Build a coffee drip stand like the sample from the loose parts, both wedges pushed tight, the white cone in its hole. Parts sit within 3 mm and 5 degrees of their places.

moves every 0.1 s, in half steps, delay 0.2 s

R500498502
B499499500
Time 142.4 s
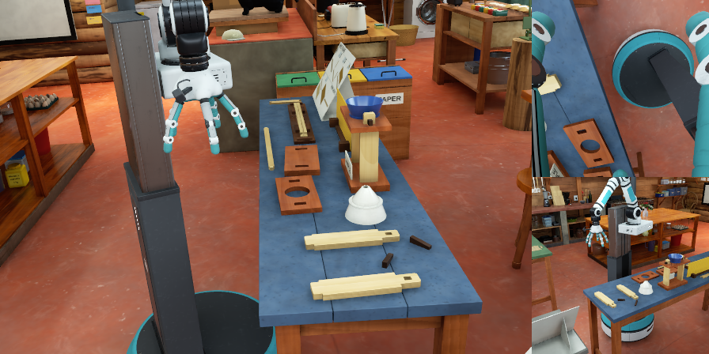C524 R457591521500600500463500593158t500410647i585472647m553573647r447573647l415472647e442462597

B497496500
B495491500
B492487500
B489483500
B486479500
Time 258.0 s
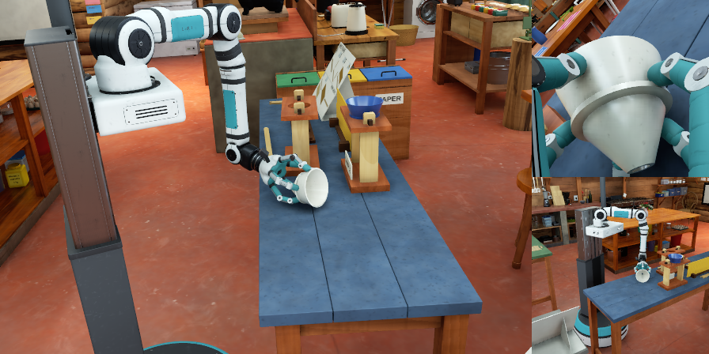C524 R515662599576524440481597515083t500443646i546487646m526537647r474538647l453487646e462545630

hold
R498500498500500500500
hold
hold
R498498498502500502500t500505500i490506497m492491497r508490497l511506497
R498496498502500504500t500501500i498501500m499498500r501498500l502501500
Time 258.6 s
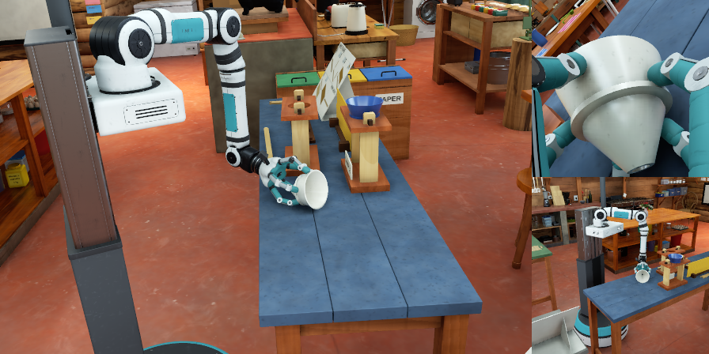C524 R514663600576523440482597515082t500443646i546487646m525537647r474537647l453487646e462547630

R498496498502500504500t500499500i501500500m500501500r499500500l499500500
R498494498502500504500r499500500
R496494498502500504500t500499500i501500500m500500499
R496494500504500504500t500498500m501500500r500500499l499500500
R496496500t500495500i504499500m502502500r498503500l496499500
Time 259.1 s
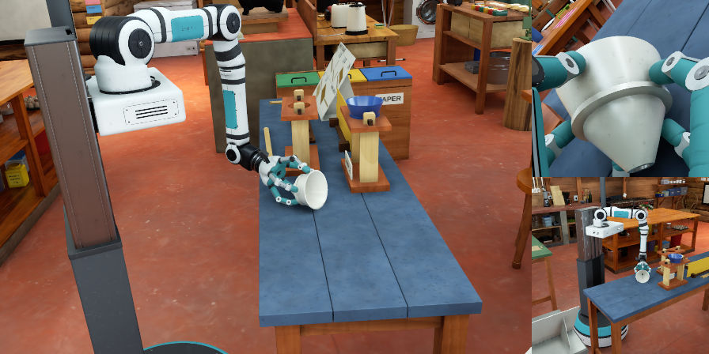C524 R514663600575528440478596517087t500442646i548486647m526539647r472539647l451486646e462544630

R496496500502500504500t500492500i510496500m507508500r494508499l491496500
R494496501502500504500t500491500i513494500m512514499r488515499l488495500
R494494503504500504500t500490500i513494500m512514499r489514499l488494500
R494496503504500504500t500492501i510496500m508510500r492511500l490496500
R490498503502500504500t500496501m505508500r494509500
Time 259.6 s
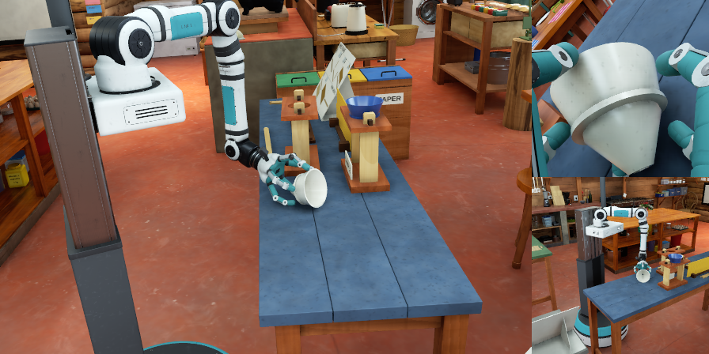C524 R513662601574532441475595520112t500431646i560481647m536549647r463550647l440481647e461540631

R485498508t500500501i503499500m504507500r496508500
R477496514t500502500m503507499r497508499
R476494517t500503500m503507499
R476490517t500503500r498507499
R477486514m501505499
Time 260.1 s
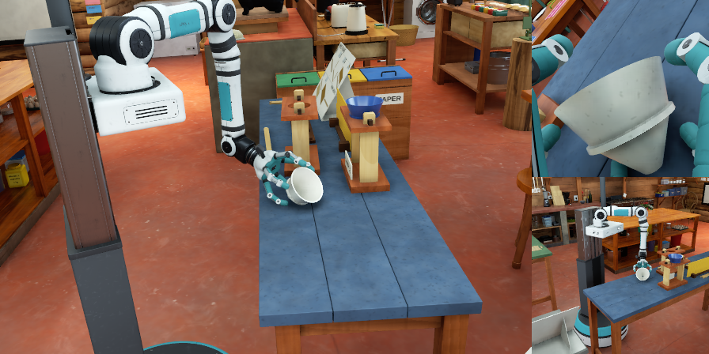C524 R509661604574533442474594521124t500429647i565479647m541556647r458556647l434479647e458538633

R479482512m500501500r500502500
R479482512t500501499m498497500r502497500
R479480512r502496500
R481480512r502496500
R483482512
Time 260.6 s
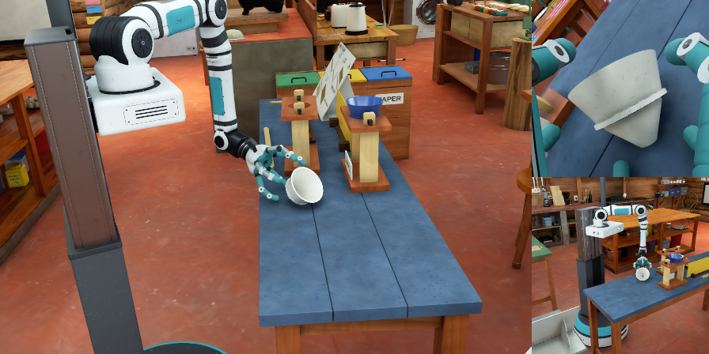C524 R503657608574534442474594521125t500431646i565479647m541558646r458558646l434479647e452534636

R489488507
Rm500499500
hold
hold
R500488504507502505500t500496500i504498500m502503500r498503500l496498500
R501476512515504512500t500492500i507497500m504506500r496505500l493497500
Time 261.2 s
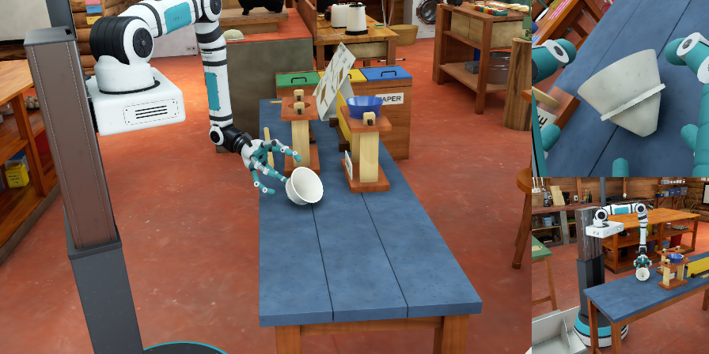C524 R501654610574534442474594521123t500431646i565479647m541556646r459556646l434479647e449532637

R508468515522504518500i507497499r496505500
R514464515524504522500
R521460512527504523500i502500500
R527460507529504523500i501500500r499501500
R530464501530504521500
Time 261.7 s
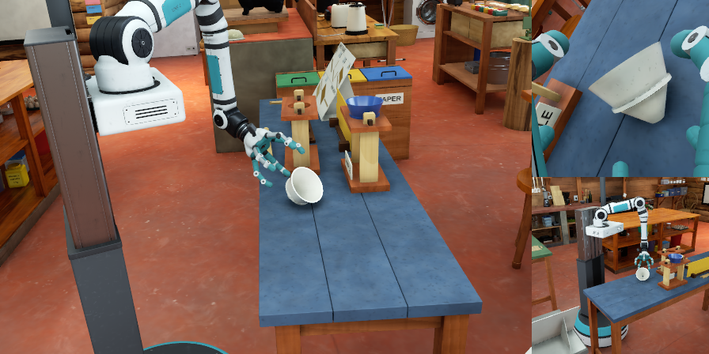C524 R503648614566553447461584537136t500424646i572476646m545562646r456561646l428476647e453512629

R534466496530504521500
R536468494531504523500
R535468490531504523500
R537470486530504521500
R534472482530504519500
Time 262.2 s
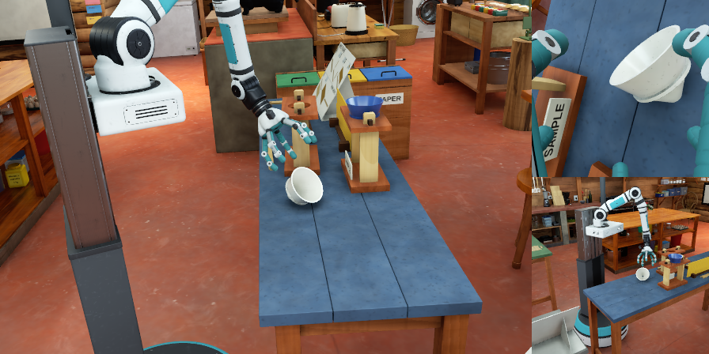C524 R512640615550579464448561560137t500423646i573476646m545562646r455562646l428476647e460492611

R532474481530506519500
R530476477530508519500
R526482475530508517500
R521490472528510515500
R515498472524512514500
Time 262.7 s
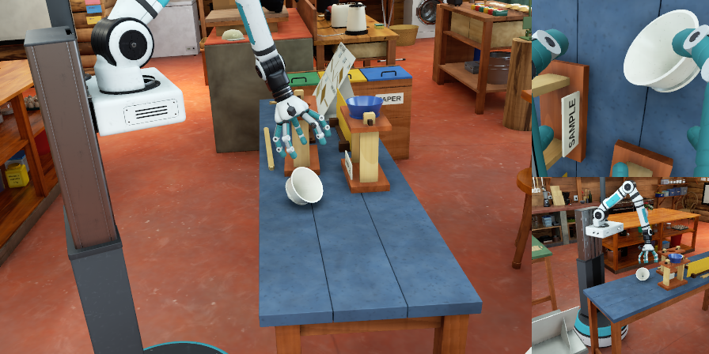C524 R520633611533594487443531576137t500423646i573476646m545562646r455562646l428476647e464482593

R509502475517514512500
R505510475511514513500
R503514476510514515500
R503518476508514521500
R505520475509514525500
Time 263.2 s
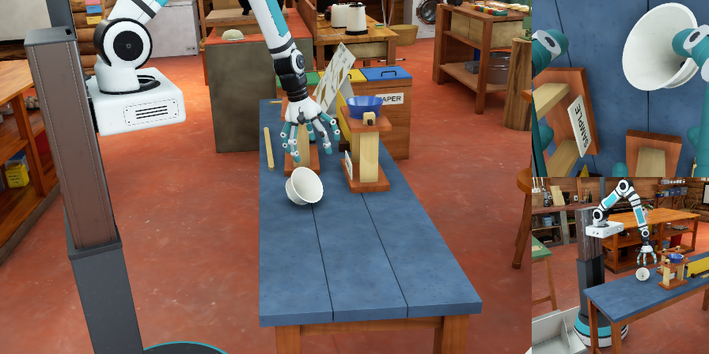C524 R523635605520598500451510587137t500423646i573476646m545562646r455562646l428476647e470483584

R506520477511514529500
R506520477513512533500
R504520477515510533500
R504520479517510530500
R502520480517508530500
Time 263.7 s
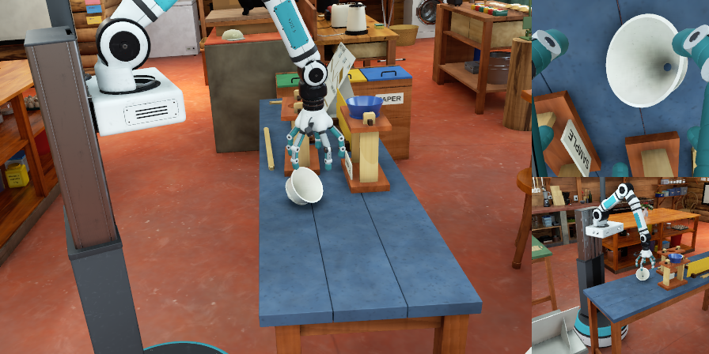C524 R524640599494599510463489592137t500423646i573476646m545562646r455562646l428476647e480491577

R498522480517508532500
R496526482519508532500
R495528486519510530500
R491528489519508526500
R489526491517508524500
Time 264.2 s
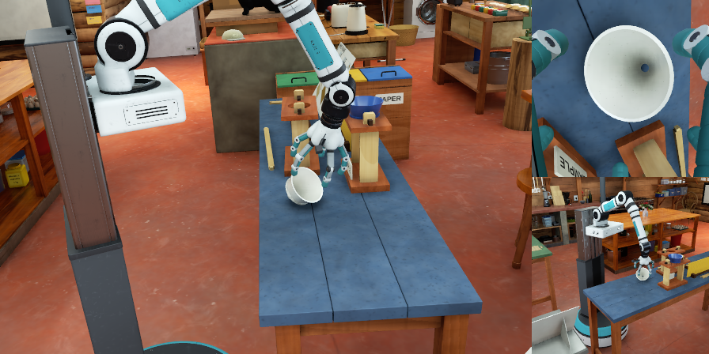C524 R524647595467590528478464591137t500423646i573476646m545562646r455562646l428476647e491506569

R489524495514506521500
R492518497512506515500
R494512497507504509500
R498504498
hold
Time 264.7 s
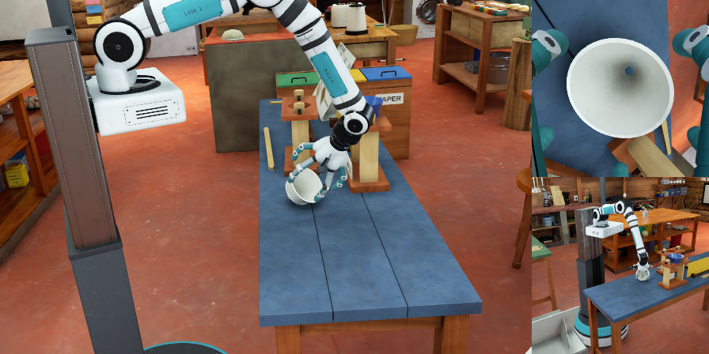C524 R521653594453578542492449586137t500423646i573476646m545562646r455562646l428476647e496519564

hold
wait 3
R496498500
R496498502
hold
hold
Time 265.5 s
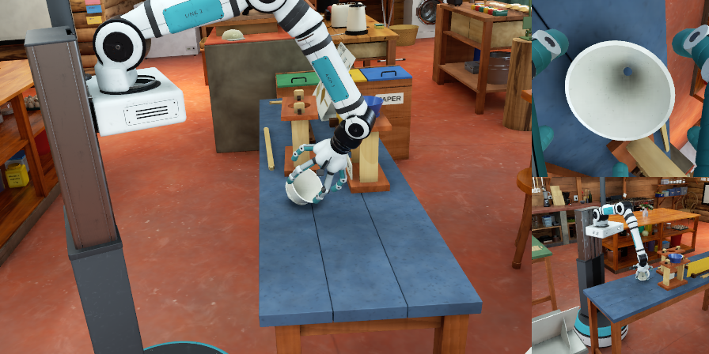C524 R521653594452577542492449585137t500423646i573476646m545562646r455562646l428476647e496519564

R498502498
R490512505
R485522512
R481526514
R481526512
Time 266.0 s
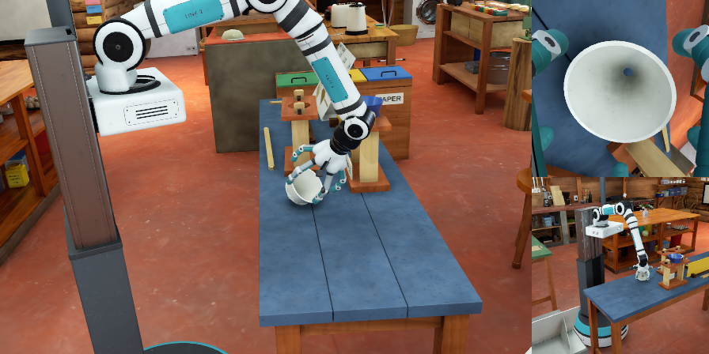C524 R520655596452577542492449585137t500423646i573476646m545562646r455562646l428476647e496521565

R483524512
R485520512
R490512505
hold
R498498498
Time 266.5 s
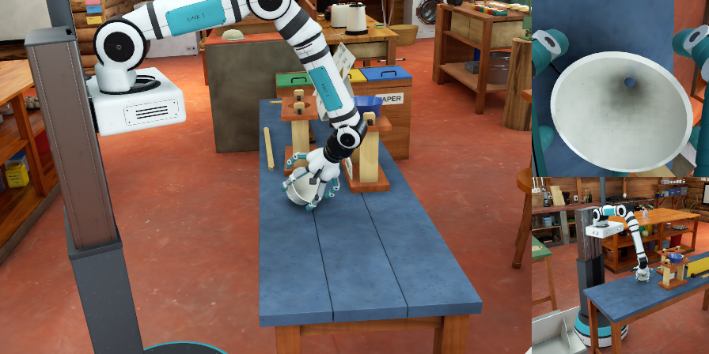C524 R516662599452577542492449585137t500423646i573476646m545562646r455562646l428476647e497525567

hold
Rt500503500i498501500m499498500r501498500l502501500
Rt500506500i495502500m497495500r503496500l505502500
Rr503496500
Ri495502500m496495500r503496500l505502500
Ri495502500m496495500r503495500l505502500
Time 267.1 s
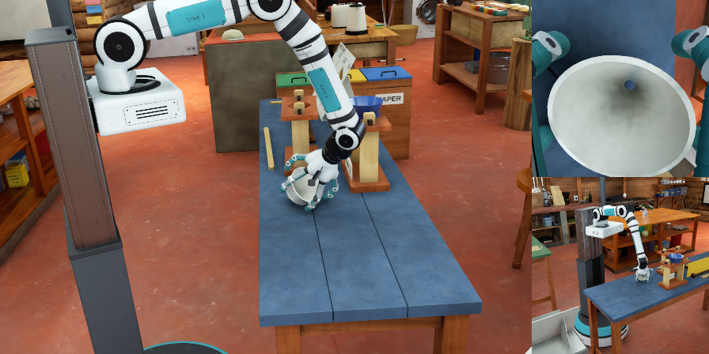C524 R516662599452577542492449585131t500427646i570477646m543559646r457560646l430477647e497525567

Rt500501500i495501500m496495500r503495500l505502500
Rt500502500i495501500m497495500r504495500l505501500
Rt500503500i495501500m497495500r504496500l505501500
Rt500504500i495502500m497495500r504496500l505501500
Rt500504500i495502500m496495500r503495500l505502500
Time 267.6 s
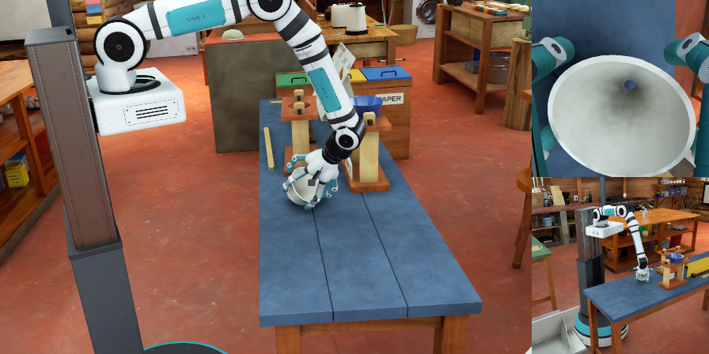C524 R516662599452577542492449585117t500430646i563479646m538552646r461553646l437480646e497525567

Rt500504500i495502500m496496500r503495500l505502500
Rt500504500i495502500m497496500r503495500l505502500
Rt500500501i495502500m497496500r503496500l501500500
Ri495501500m497496500r503496500l499500500
Rt500499500i499500500m500500501r503496500
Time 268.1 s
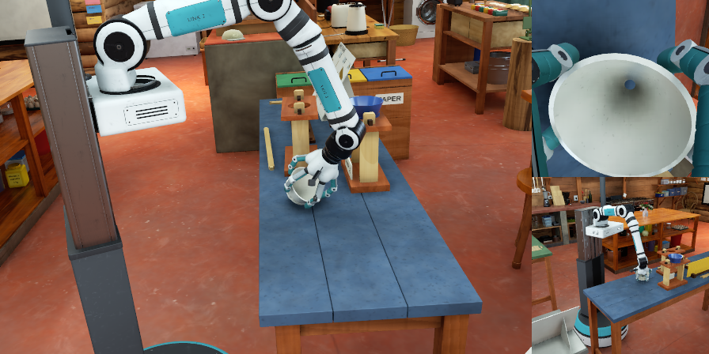C524 R516662599452577542492449585104t500435646i556482646m533546646r466547646l442482646e497525567

Rt500504500i497501500m498497500r502498500l504501500
Rt500509499i491503499m494492499r506493499l511503499
Rt500513499i484505498m491487497r509488498l517505498
Rt500513499i482506497m490486497r511485497l517505498
Rt500512500
R500494500i484505498
R500474500
R498450502
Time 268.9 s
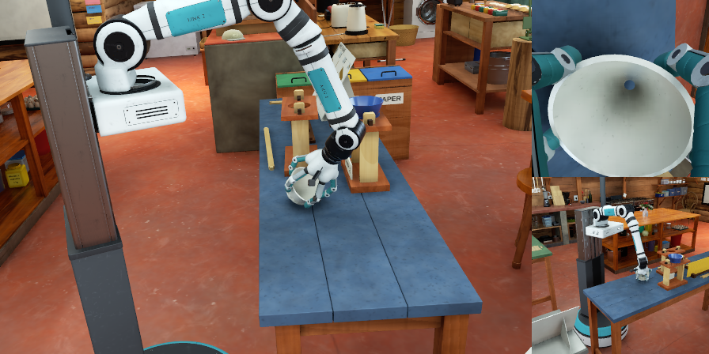C524 R516662599452577542492449585099t500437646i553483646m532544646r468544646l444482646e497525567

R501428512498496496500
R505414526495490494500
R508408541495486490500
R507410552493486487500
R508410555490484485500
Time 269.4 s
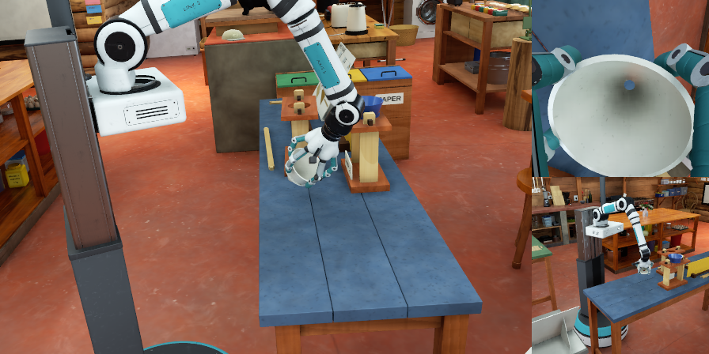C524 R517643605453580537485452586099t500437646i553483646m532544646r468544646l444482646e491508572

R508412557492482485500
R506414560492482485500
R506414560490482483500
R504414560490482481500
R504414562492484481500
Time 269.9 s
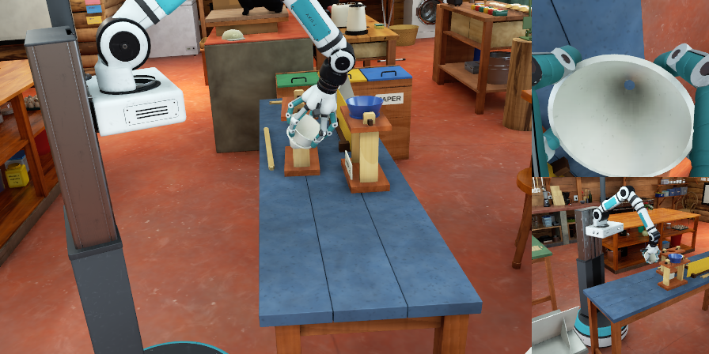C524 R520620621462590522464464586099t500437646i553483646m532544646r468544646l444482646e477490582

R502416562492484481500
R501418564492482481500
R499422568494482479500
R497426573494482477500
R494436581494482477500
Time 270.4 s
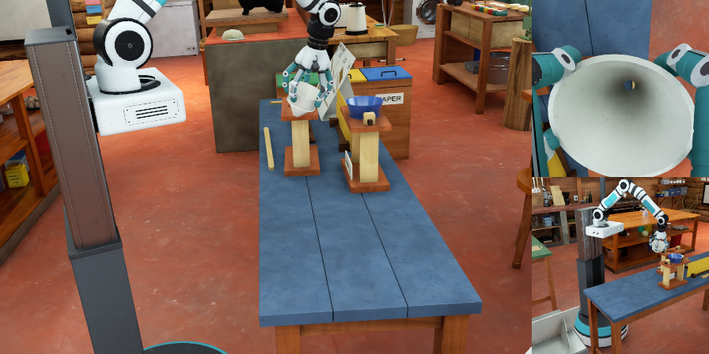C524 R521598639478597509444480581099t500437646i553483646m532544646r468544646l444482646e463479589

R491450587493482475500
R490472594493482473500i484506498l516505499
R488494596495482472500
R487516592495484474500
R487530584498484476500
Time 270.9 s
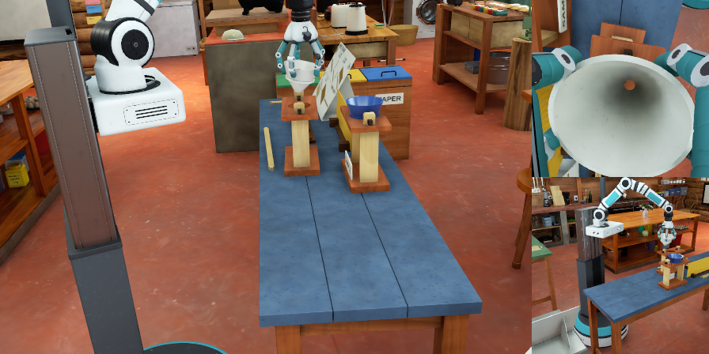C524 R520589664502600500429501570099t500437646i553483646m532544646r468545646l444483646e454478600

R488544564500488482500
R492552539501492488500
R496552517499496494500
R498548502
R500544496
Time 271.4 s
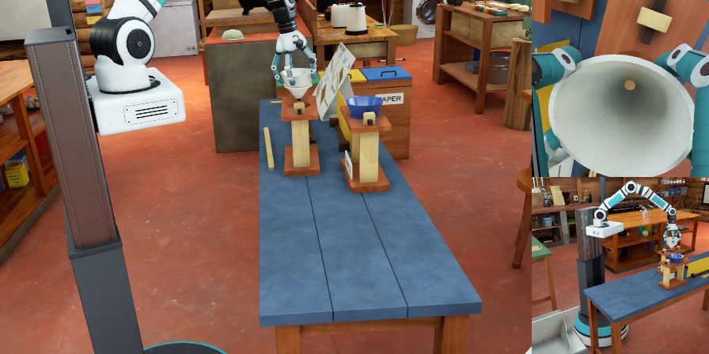C524 R518601679517599498423514563099t500437646i553483646m532544646r468545646l444483647e453487611

R498540496
R498522496
hold
hold
hold
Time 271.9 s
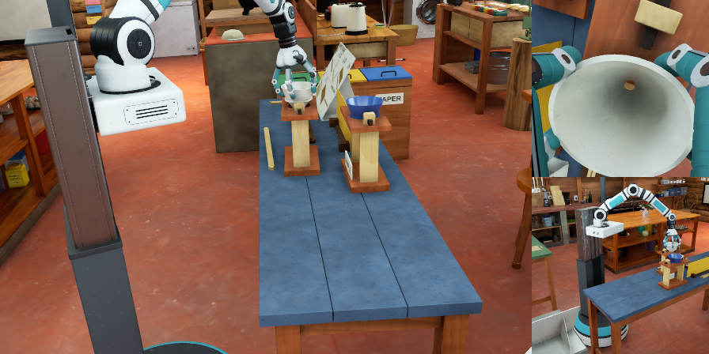C524 R518610680517599499423514563099t500437646i553483646m532544646r468545646l444483647e455490614

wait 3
R500496496
hold
hold
Ri484506497r511486497l516506498
hold
R500502496
R500512496
R500516496
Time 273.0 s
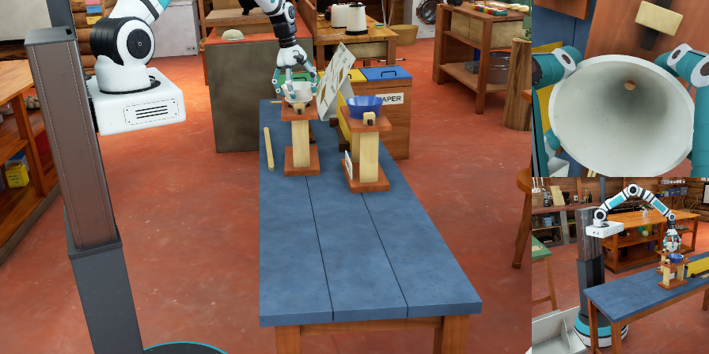C524 R518610679517599499423514563099t500437646i553483646m532544646r468545646l444483646e455491614

R498514496
R498512496
R498512496
R500508498
hold
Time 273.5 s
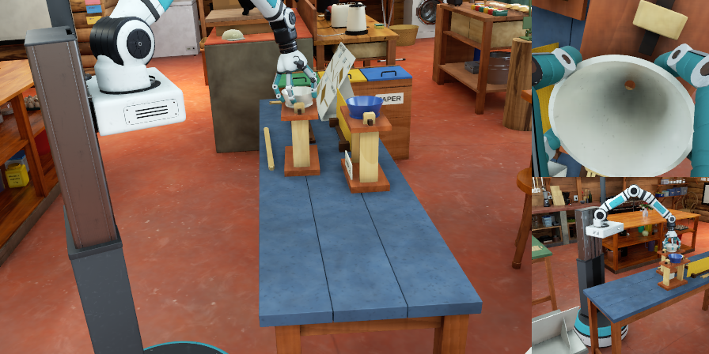C524 R518615679517599499423514563099t500437646i553483646m532544646r468545646l444483646e456493615

hold
Rt500508500i488505499m492490499r508490499l512504499
Rt500503500i496502500m497497500r503497500l504501500
Rt500499500i501500500m501500500r499500500l499500500
hold
Rt500499500m501500500r499500500
Rt500499500i500499500l499500500
Rt500497500i502499500m501502500r499502500l497499500
Rt500493500i509497500m505507500r495507500l493497500
Rt500491500i513495500m509512500r492511500l491496500
Rt500491500i512495500m509512500r492511500l491496500
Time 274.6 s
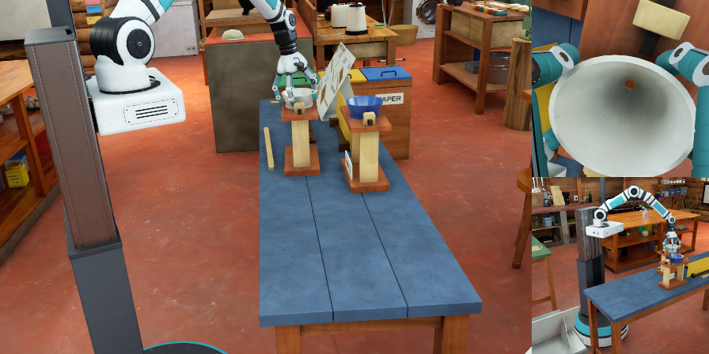C524 R519615679517599499423514563105t500434646i556482646m534547647r466547647l441482647e457493615

Rt500496500i507497500m506507500l494497500
Rr497504500
Rt500502500i503499500r497502500
hold
Ri503498500r497501499
hold
